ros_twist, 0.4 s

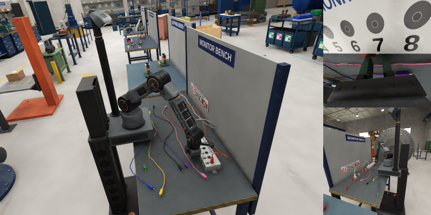R 376 -294 22, 1 26 -97, 0 -97 -26, 24. Base. Camera 103 -1137 853, 12 86 -49, 98 -18 -8

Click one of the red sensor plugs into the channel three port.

twist: {linear: {x: -0.027, y: -0.001, z: 0.010}, angular: {x: 0.01, y: 0.00, z: -0.01}}
gripper: {position: 0.024}
cmd_vel: {linear: {x: 0.000, y: 0.000}, angular: {z: -0.002}}
